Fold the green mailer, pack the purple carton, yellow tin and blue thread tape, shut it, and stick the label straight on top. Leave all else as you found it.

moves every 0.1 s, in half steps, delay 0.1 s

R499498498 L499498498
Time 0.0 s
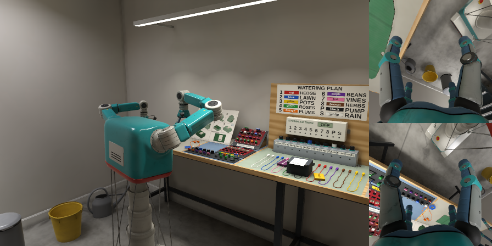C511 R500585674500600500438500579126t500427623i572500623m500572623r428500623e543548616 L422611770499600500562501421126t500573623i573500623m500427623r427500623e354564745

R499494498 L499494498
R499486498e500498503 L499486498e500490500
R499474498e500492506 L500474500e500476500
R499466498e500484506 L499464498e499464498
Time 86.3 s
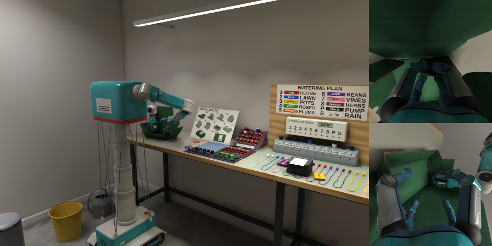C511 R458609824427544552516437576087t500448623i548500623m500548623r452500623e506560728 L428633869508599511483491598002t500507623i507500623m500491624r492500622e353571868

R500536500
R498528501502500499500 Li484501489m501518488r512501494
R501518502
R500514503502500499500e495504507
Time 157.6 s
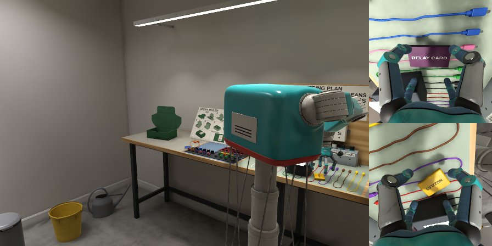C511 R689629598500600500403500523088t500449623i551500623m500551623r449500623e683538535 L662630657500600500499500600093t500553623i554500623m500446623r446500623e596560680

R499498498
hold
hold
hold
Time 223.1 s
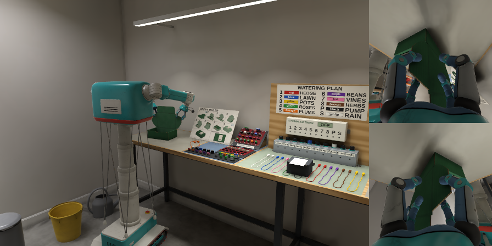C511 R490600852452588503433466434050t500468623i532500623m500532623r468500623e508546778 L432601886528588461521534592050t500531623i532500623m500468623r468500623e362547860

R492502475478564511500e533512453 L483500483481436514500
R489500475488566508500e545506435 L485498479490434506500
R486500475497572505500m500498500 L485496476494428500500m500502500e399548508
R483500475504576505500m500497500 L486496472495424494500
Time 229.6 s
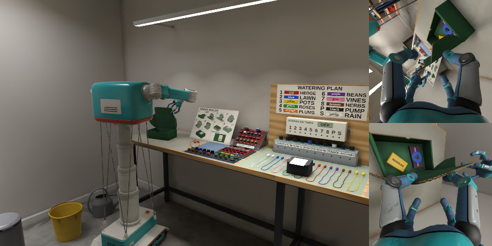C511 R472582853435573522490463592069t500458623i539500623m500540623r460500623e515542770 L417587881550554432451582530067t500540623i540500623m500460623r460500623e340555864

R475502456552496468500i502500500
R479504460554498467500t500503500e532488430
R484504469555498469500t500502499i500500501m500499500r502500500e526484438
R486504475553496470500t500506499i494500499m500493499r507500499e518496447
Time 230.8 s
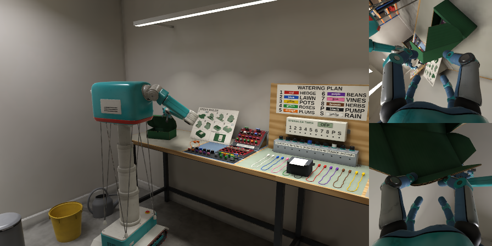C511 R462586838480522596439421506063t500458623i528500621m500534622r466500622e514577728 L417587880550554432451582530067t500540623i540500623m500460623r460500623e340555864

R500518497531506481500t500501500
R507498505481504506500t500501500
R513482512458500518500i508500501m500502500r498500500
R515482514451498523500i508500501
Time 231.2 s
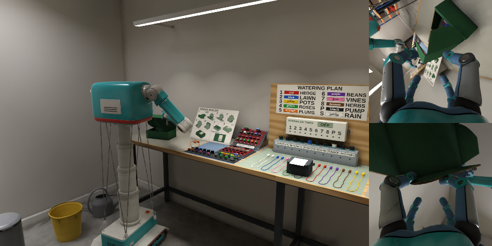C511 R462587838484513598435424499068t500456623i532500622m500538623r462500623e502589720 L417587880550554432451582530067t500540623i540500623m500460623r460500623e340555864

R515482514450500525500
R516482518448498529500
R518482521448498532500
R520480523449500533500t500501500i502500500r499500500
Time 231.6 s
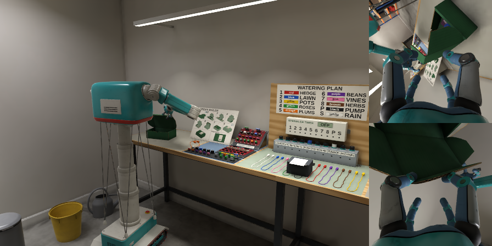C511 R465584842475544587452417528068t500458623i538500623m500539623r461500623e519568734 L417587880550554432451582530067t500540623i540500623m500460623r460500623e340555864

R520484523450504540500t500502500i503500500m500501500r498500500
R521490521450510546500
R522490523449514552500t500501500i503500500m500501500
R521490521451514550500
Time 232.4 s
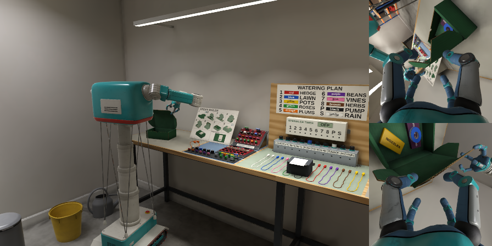C511 R473580846451566557497434575067t500459623i541500623m500540623r460500623e524548748 L417587881550554432451582530067t500540623i540500623m500460623r460500623e340555864

R536488459504480502500e511488461
R540500479511458501500
R546508492514446501500
R546512495517440501500
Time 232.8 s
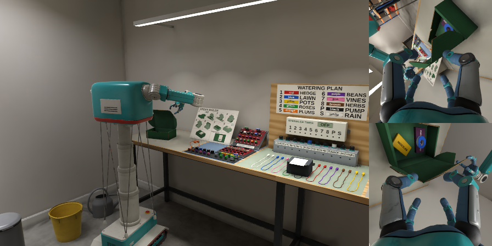C511 R482579839440563549483430570067t500459623i541500623m500540623r460500623e526547740 L417587880550554432451582530067t500540623i540500623m500460623r460500623e340555864

R543516495520436501500
R540518497520436501500
R534518500520438501500
R528520499521436500500
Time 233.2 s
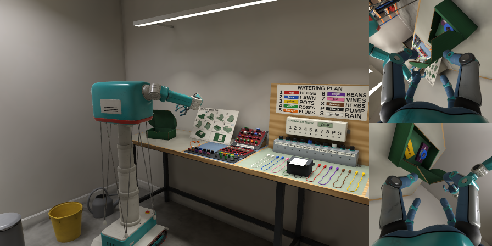C511 R491583838421556523457421545067t500459623i541500623m500540623r459500623e522553751 L417587880550554432451582530067t500540623i540500623m500460623r460500623e340555864

R520516496516450500500
R507504496507478499500
R502498496
hold
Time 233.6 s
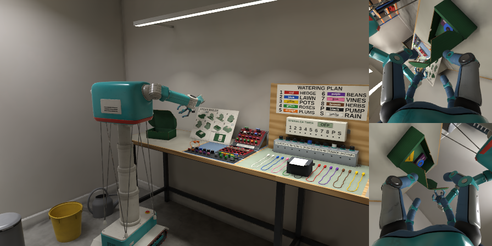C511 R493586837416554505448418523067t500459623i541500623m500540623r459500623e515552765 L417587881550554432451582530067t500540623i540500623m500460623r460500623e340555864

hold
R476506515499498498500 L511504485500496500500
R453512528499494498500 L524510469500494500500
R444514533499494498500e474502541 L527514464501494502500
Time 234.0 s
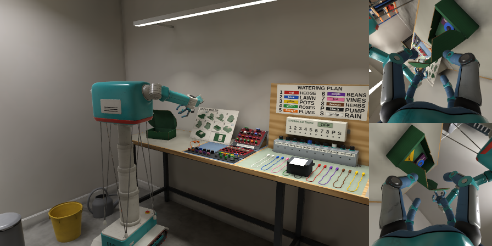C511 R490587839416555503447418523067t500459623i541500623m500540623r459500623e514553766 L419588878551554433451582529067t500540623i540500623m500460623r460500623e339556864

R447512530497496500500 L527512464500492503500
R455510515490502501500 L524508466494488508500
R466506500484514500500 L516506473490484513500
R475504492493530495500 L510502475499472508500e461526491
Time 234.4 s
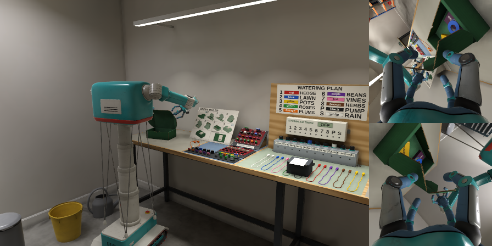C511 R479590844416555500447420528067t500459623i541500623m500540623r459500623e509554773 L424591872553555436445580523067t500540623i540500623m500460623r460500623e338560863

R478502490505542490500 L507500478513458502500
R477498488511548488500 L506496479517452498500
R474498491514546485500 L509498477517452498500
R463502497511536480500 L519500470521464503500
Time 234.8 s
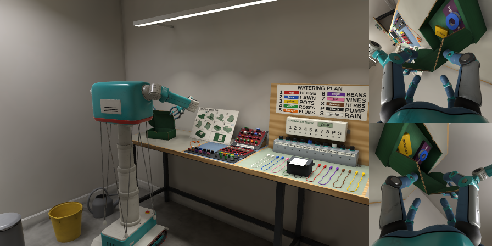C511 R475591843426561528452423541068t500459623i541500623m500540623r459500623e517558758 L427592868568561460438577512068t500541623i540500623m500460623r460500623e326565861

R455504499509522474500e516480481 L528504462526478509500
R458510488518510472500e514480483 L517508462534490505500
R468518472526502472500 L497516460538496499500
R473526457536498477500 L482526455541500486500e465540475
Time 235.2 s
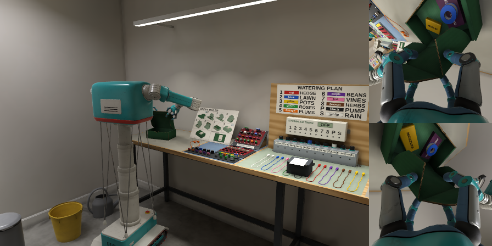C511 R468593842445569546443428540068t500459623i541500623m500540623r459500623e521555750 L430594862570570486433572520068t500542623i540500623m500460623r460500623e322563862

R477534451544496481500t500501500 L477534451543502476500t500498500e453578445
R478540453547496484500 L478540456543502473500e452600420
R479546457547496484500t500501500 L480542462543502473500e455604402
R482552460548494482500 L481550466543504473500e456600388
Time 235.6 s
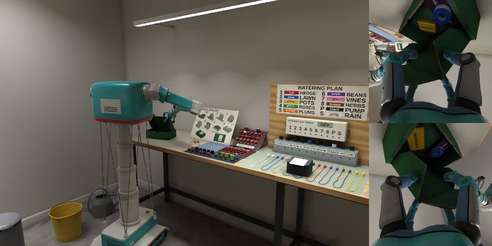C511 R464600833453559566431429515068t500459623i541500623m500541623r459500623e523560735 L426602852581559505445571544067t500540623i540500623m500460623r460500623e313577851

R484550466547494484500 L482550473543504473500e460584386
R491532481531496490500 L488534484528502484500e477548425
R498514494 L496516495512500495500
R501504502
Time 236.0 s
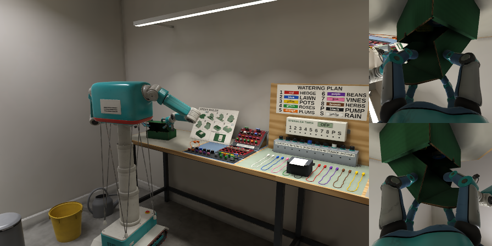C511 R461608827456543579424435494069t500459623i541500623m500541623r459500623e517572721 L423609847589543516457565562067t500541623i540500623m500460623r460500623e304594831

hold
Rt500501500
L498498501
L485492507t500501500e489498496
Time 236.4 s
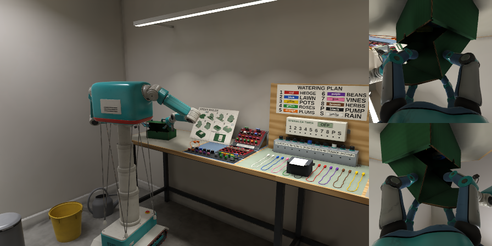C511 R462609827457544579424435494069t500459623i541500623m500541623r459500623e517572721 L423610847589543516457565563067t500540623i540500623m500460623r460500623e304594830

L468484515e474496491
Rm500498500 L445480521e453490485
L434476528497500503500e442472500
Rm500497500 L467462544485500516500
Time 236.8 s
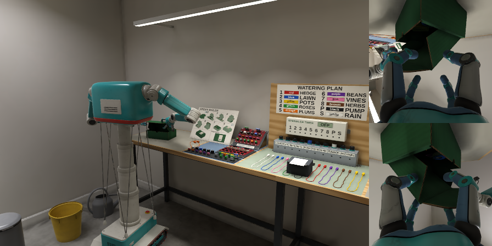C511 R462609827457544579424435494069t500460623i541500623m500542623r459500623e517572721 L414606851588544516457565562068t500541623i540500623m500460623r460500623e298593828

L511448565472500532500
L547454570464500541500
Rm500497500 L568470563461498544500
Rt500500501 L582490546463498540500
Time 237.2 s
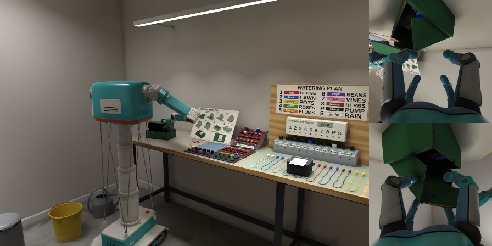C511 R462609828457544579424435494068t500460623i541500623m500542623r459500623e517572721 L418598865575566504440565547068t500541623i540500623m500460623r460500623e305581845

Rt500499501m500496500 L593510531466498534500
L601526519471498530500
L601536510475498527500
L592540503480498523500
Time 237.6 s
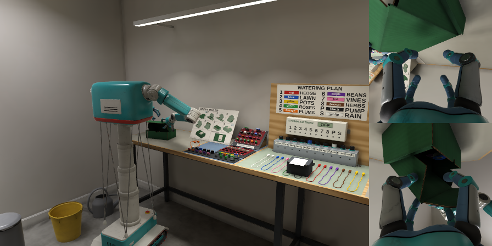C511 R462609828457544579424435494069t500459624i541500623m500542624r459500623e517572721 L438602870556582487424557531068t500541623i540500623m500460623r460500623e336571857

Rm500496499 L585542498483498517500
L574540497488498513500
Rt500500499m500495499 L560534496491498511500
L544530493492498509500
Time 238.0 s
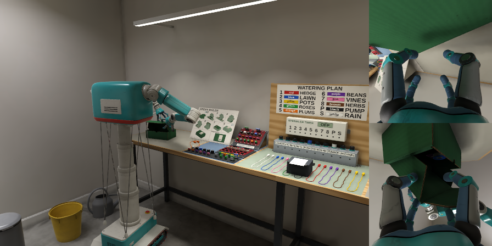C511 R462609828457544579424435494069t500459624i541500623m500541623r459500623e517572721 L456611870546586476417551524068t500541623i540500623m500460623r460500623e363564852

L518528487
L497526484
L488520489
R503496497 L489512494500500500500
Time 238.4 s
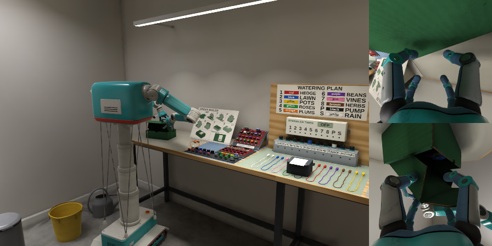C511 R461609828456544579424435494068t500459623i541500623m500541623r459500623e517572721 L459617867543587475415549522068t500541623i540500623m500460623r460500623e373561847

R518488490 L489510496
R536482480 L489508499
R552476466m500499500
R557476459m500502501 Li502500501
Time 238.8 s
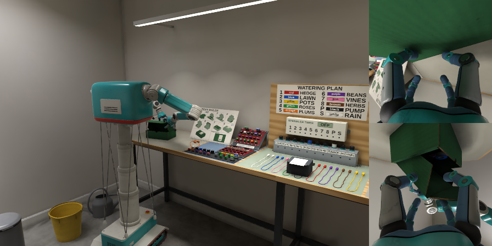C511 R467607825456544579424435494065t500459623i541500623m500537623r459500623e520567719 L458619866543586475416549522065t500538622i539500622m500460623r460500623e370563848

R535484473m500503501 Lt500504501
Lt500505501
Li503500501
Lt500506501
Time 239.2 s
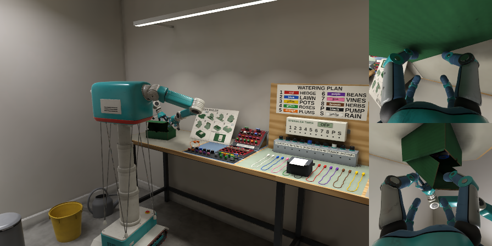C511 R473604820456543579424435494067t500459623i541500623m500540623r459500623e525555716 L457619866543586474416549522065t500538623i539500623m500460623r460500623e370563848

Li504500501
R500498500 Lt500507501
R497500500
Lt500506501
hold
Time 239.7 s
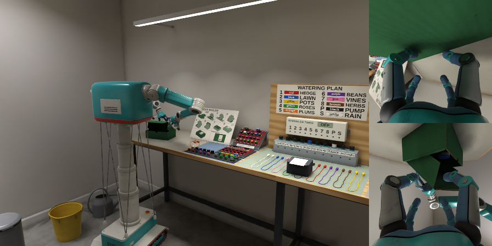C511 R473604820456544579424435494068t500459623i541500623m500540624r459500623e525555716 L457619866543587474415549522067t500540623i540500623m500460623r460500623e370563848

Lt500506501
Li503500500
R499496498t500498501i501500501m500503500r498500500
R482484489483502493500t500490501i510500501m500511500r490500500 Lt500506500
R464468476461504486500t500482500i518500500m500519500r481500500e503496510
R450462469450506479500e511482549 Lt500506500
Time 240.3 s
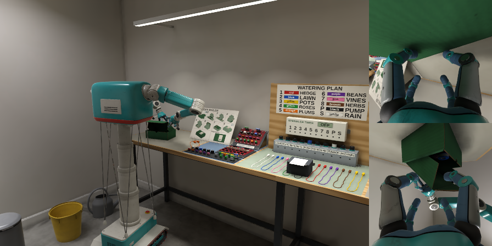C511 R471604819457548577423436498074t500455624i544500624m500543624r457500623e524557715 L458619867543587475415548522067t500540623i541500623m500460623r460500623e370563848

R434470472445508476500m500510499
R419482477445508476500 Lt500499500i497500500m500503500r503500500
R412488486446506478500 Lt500492499i489500498m500511498r511500498
R409492499452506481500 Lt500486498i481500496m500518496r518500496
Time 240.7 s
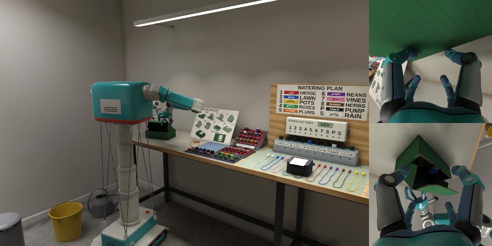C511 R457598813471580553415453524105t500441623i559500623m500559623r441500623e524557733 L457619866543587474415549522071t500544623i541500623m500460623r460500623e370564848

R405494513456506483500 Lt500499500i503500501m500496501r496500501
R409494520462504483500 Li511500502r490500502
R422492523470502486500 Li515500502
R443502517479502491500 Li511500501
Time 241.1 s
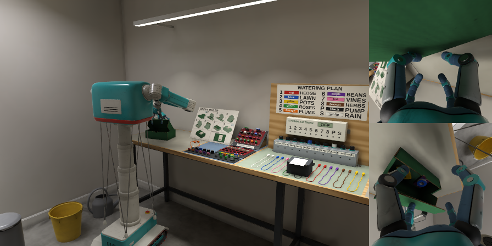C511 R437597815484596524412475540106t500441623i559500623m500560623r440500623e509559769 L457620866543587474415548522061t500539623i534500623m500464623r464500623e370564848

R471528504r501500500 Li508500500
R492552497505500496500
R502568499522500489500 Li503500500
R504570505534500484500 Li498500500
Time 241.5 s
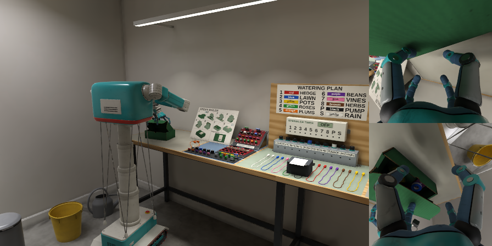C511 R429603817489598517411483542106t500441623i559500623m500560623r442500623e501561778 L457619866543587474415548522068t500541623i545500623m500459623r459500623e370564848

R506558510537500484500 Li497500500
R509544516534500484500r496500500 Li497500500
R510536521529500485500r495500500
R511528522525500486500r494500500 Li498500500
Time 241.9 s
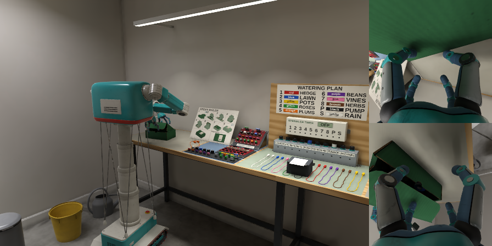C511 R431615819501591542409484538106t500440623i559500623m500560623r444500623e499568774 L457619866543587475415548522068t500541623i543500623m500459623r459500623e370564848

R511520519518498490500r493500500
R509512516512498495500
Rr493500499
hold
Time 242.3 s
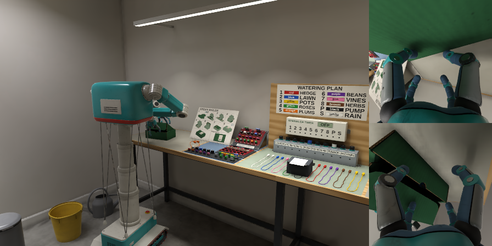C511 R433620823508583556407485535106t500440623i559500623m500560623r442500624e498571772 L457619867543587475415548522068t500541623i541500623m500459623r459500623e370564848

Rr493500499
hold
hold
Rr494500499
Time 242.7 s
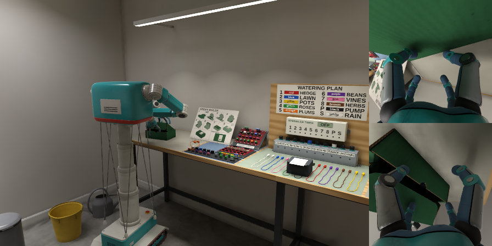C511 R433620823508582556407485535106t500441623i559500623m500560623r441500623e498571772 L457619867543587475415548522068t500541623i541500623m500459623r459500623e370564848

hold
R498502504499502498500 L497498490507502499500
R493510504499506498500r495500499 L489500478525508495500
R489516502498508501500 L481502469535510491500
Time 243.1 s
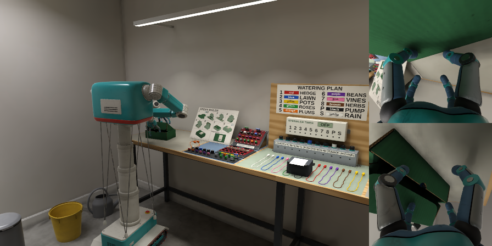C511 R432621824509582556408486536106t500441623i559500623m500560623r439500623e498572772 L457619866544587479416548526068t500541623i540500623m500459623r459500623e369565848

R492518499r496500499 L481506469533508493500
R496520495 L488510476527504495500i506500502
R500518497 L493514482521502497500t500502501i510500502
R502516499 L493516482520500499500i513500502
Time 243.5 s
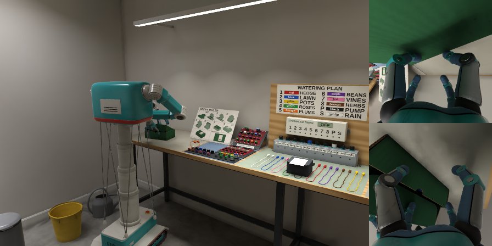C511 R430626823510582556409485538106t500441623i559500623m500560623r441500623e495575772 L455619862548588497421545542067t500540623i532500621m500459623r459500623e359570850

R502510499 L494518484517500498500i515500503
R500504500 L494518487514500498500i518500503
R496498493 L494520487511500498500t500503501i520500503
R491492484r491500498 L494520487511500498500t500503500i523500503
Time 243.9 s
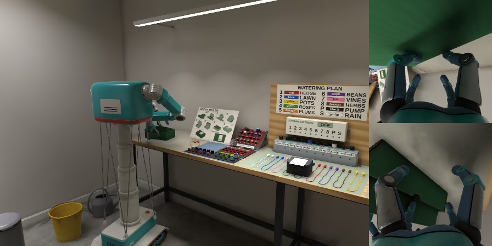C511 R430629822510583555409485538106t500440623i559500623m500560623r443500624e494577771 L455619861550586508422541548067t500540623i530500621m500459623r459500623e356572851

R489488478e494502502 L497518487516500497500i525500502
R489486475r491500498 L498516489519500494500t500504500i527500502
R494478466 L499512490519498491500i525500501
R505466456r503500501 L499510493518498490500t500504501i523500500
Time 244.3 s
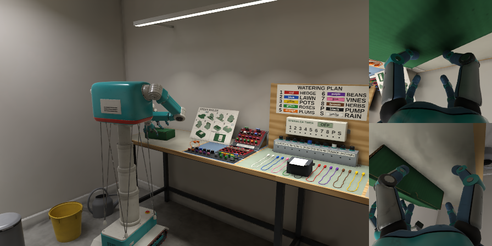C511 R427626816510582556409485539106t500440623i559500623m500560623r435500622e493577771 L455620859553583519424537553067t500540623i540500623m500459623r459500623e354574850

R519454457r505500501 L499510496513500491500t500502501
R528452462r505500501 L502508499507500496500t500499500
R520468477 L505498503497500503500t500497500i519500500
L508486506490500506500t500498499
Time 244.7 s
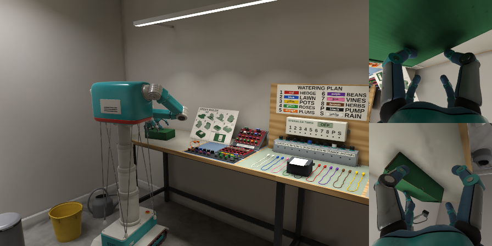C511 R431618808510582556409485539106t500440623i559500623m500560623r439500623e498576768 L455619859556579524425536556070t500543624i542500623m500459623r459500623e352576849

L505488503
R499498498r501500500 L500492500498500501500i507500500
Li490500500
Li485500500
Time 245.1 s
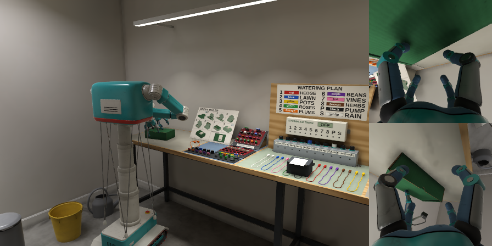C511 R432617807510583556409485539106t500440623i559500623m500560623r440500623e499575768 L455618860554582521424537554068t500541623i558500623m500459623r459500623e354574850

Li485500500
hold
R497496508505492496500t500508500i491500500m500491500r509500500 L497486500
R491492523514476488500t500512500i488500500m500488500r513500500 L491466502
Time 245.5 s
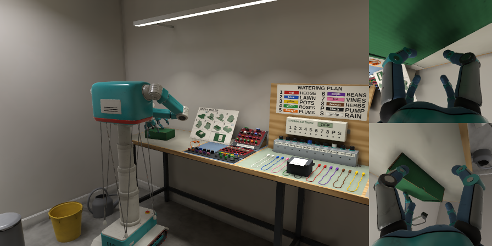C511 R432617808510582556409485538105t500441623i559500623m500559623r440500623e499575768 L455617860554582521424537554068t500541623i542500624m500459623r459500623e354574850

R485490534520466483500i488500500m500488500r513500500 L466460506500504503500e471482525
R482490537520462483500t500506500i488500500m500488500r513500500 L423476508499510511500e438482535
R483488538521462485500t500504500i488500500m500488500r512500500 L393488510500516516500e414484535
R486488539521462485500t500504500i488500500m500488500r512500500 L386492509500518516500e407484530
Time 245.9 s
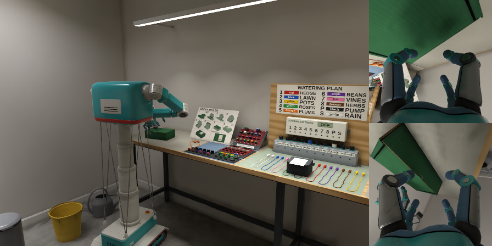C511 R428615816503573569401493512078t500453623i544500623m500544623r456500623e499570773 L444612862551584518425533558068t500541623i541500624m500459623r459500623e347571855

R486488536521462485500t500506500i488500500m500488500r512500500 L387492507500518518500
R486490536521462485500t500511500i493500500m500490500r510500500e504462523 L387494507500518518500
R484490537521462485500t500512500i495500500m500495500r505500500 L387494510499518517500
R484488540520462483500t500512500i496500500m500496500r503500500 L387494510499518517500
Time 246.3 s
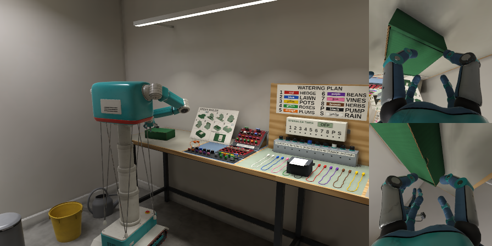C511 R425613824490561579402506483056t500462623i532500623m500531623r469500623e501562777 L419610864542590512430523567068t500541623i541500624m500459623r459500623e327567860

R486488539521462482500t500506498i488500497m500489497r511500497 L386492509500518518500
R486488539523462483500t500502500i498500500m500498500r501500500 L387492507500518518500e415456499
R486488539521462485500t500506499i492500498m500492498r508500498 L389492509499518517500e417450495
R487488537521464485500t500514495i484500493m500484493r516500493 L389494509499518517500
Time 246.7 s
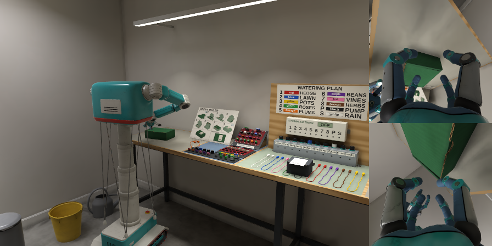C511 R421611833474550583412524458042t500470622i526500622m500525622r475500622e501554781 L393609866530595506437515577068t500541623i541500624m500459623r459500623e307559861

R486488539521464485500t500500501i504500501m500504501r496500501 L389494509500518518500
R486488539520462483500t500495502i509500503e496466517 L390494507500518518500
R486488539520462483500e495470515 L390492507499518517500
R484488540521462485500e494482511 L389492509499518517500
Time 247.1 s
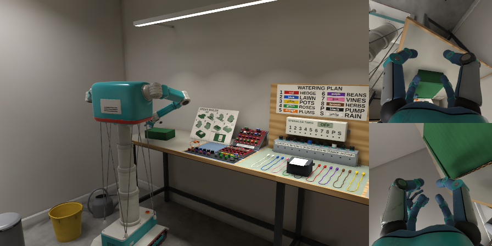C511 R417608842456541580432542441039t500473623i526500622m500525622r475500622e501547784 L368608868518598502447508584068t500541623i541500624m500459623r459500623e289548857

R486488539521462485500e494490508 L389494509500518516500
R484488537521464485500e495492507 L389494509502516517500
R485488534518466487500e495500504 L399492508500516516500
R488488532515470487500e499510498 L413494506499514514500
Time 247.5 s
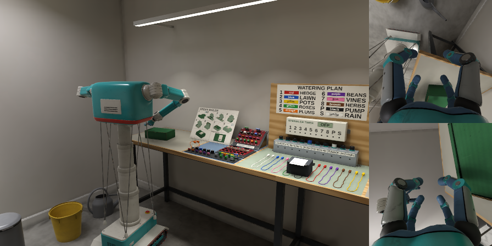C511 R413606851439535571456560433044t500471623i528500623m500528623r471500623e500544786 L343607870506600501458502591068t500541623i541500624m500459623r459500623e275535849

R493492522512480490500e500516494 L440496504499510511500
R497496508505490496500e500508497 L473496502
Re500502500
hold
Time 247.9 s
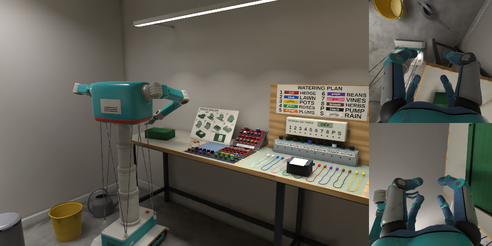C511 R412605854432535565468566432044t500471623i529500623m500528623r471500623e500546786 L332606871500600500464500593068t500541623i541500624m500459623r459500623e270528845

L502498499
hold
hold
L502498499
R500496497
